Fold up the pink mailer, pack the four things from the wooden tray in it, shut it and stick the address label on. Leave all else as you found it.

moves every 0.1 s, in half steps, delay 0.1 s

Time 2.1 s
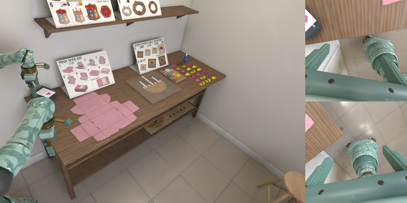C540 R413686377501600500534500406110e414631305 L352687467500600499535499406110e286660477

hold
B500499501
B501497503
B503495506
B505492509
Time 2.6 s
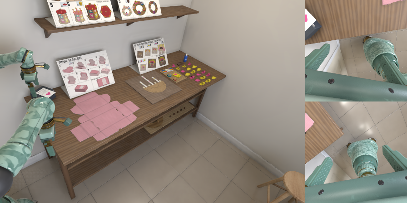C540 R413686377501600500535500406110e415631305 L352687466500600499535499406110e286660476

R500500500 L500500500 B506489512
B507487516
B509485519
B511482522
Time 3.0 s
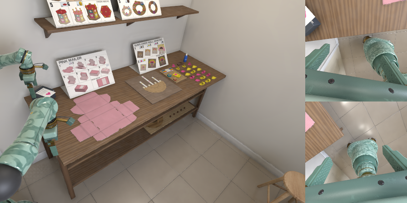C540 R416686378501600500539500408110e420631306 L351687464500600499539499408110e284660472

R501500498 B512479525
B513476527
B515474530
B517472533
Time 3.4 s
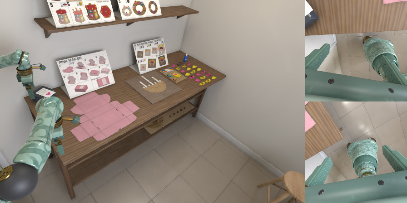C540 R421686379501600500546500411110e430631308 L349687461500600499546499411110e283660464

B518471535
B519468539
B520465541
B522463543
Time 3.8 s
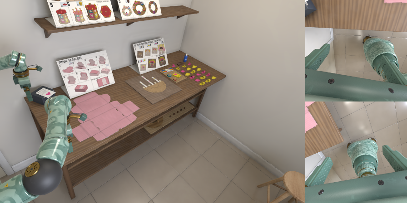C540 R428686383501600500555499417110e444631312 L347687455500600499556499417110e281660451

B523462546
B524460548
B525458550
B526457552
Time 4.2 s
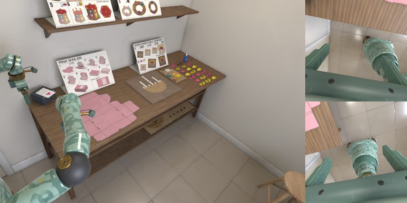C540 R436686387501600500567500425110e462631320 L346687448500600499567499426110e281660435

L501498498 B527456553
B528454555
B529453557
B530452558
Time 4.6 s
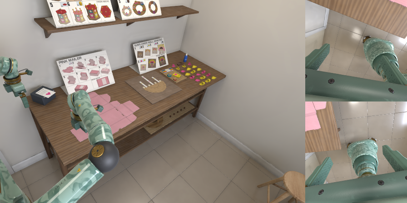C540 R444686394501600500578500437110e481631331 L346687439501600499578499438110e284660416

B531450560
B531449561
B532448562
B532448562
